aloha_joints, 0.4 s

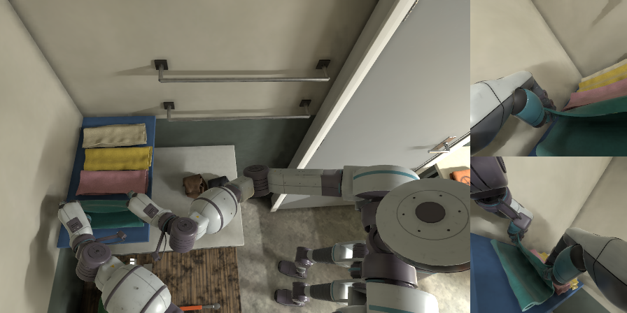R joints 78 4 -51 86 -25 -94 61, 901 32 1244, 60 -29 -74, 66 -33 67, 0, tips 20 44 154, 27 61 154, 6 59 154. L joints 105 25 -87 47 -43 19 129, 1084 90 1241, 53 -40 -75, -60 45 -66, 0, tips 21 -45 154, 33 -62 155, 6 -59 154. Torso joints 525. Base. Camera 551 304 2227, 3 -49 -87, -98 -21 8
[1.825, 0.433, -1.512, 0.819, -0.752, 0.334, 2.247, 0.00, 0.021, -0.045, 0.154, 0.033, -0.062, 0.155, 0.006, -0.059, 0.154, 1.367, 0.077, -0.896, 1.503, -0.433, -1.642, 1.069, 0.00, 0.020, 0.044, 0.154, 0.027, 0.061, 0.154, 0.006, 0.059, 0.154, 0.525, 0.000, 0.000, 0.000]

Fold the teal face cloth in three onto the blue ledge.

[1.880, 0.448, -1.612, 0.813, -0.770, 0.391, 2.335, 0.00, 0.024, -0.077, 0.141, 0.028, -0.043, 0.146, 0.007, -0.052, 0.150, 1.374, 0.028, -0.865, 1.473, -0.388, -1.680, 1.045, 0.00, 0.024, 0.074, 0.143, 0.029, 0.042, 0.147, 0.007, 0.051, 0.150, 0.525, 0.000, 0.000, -0.001]
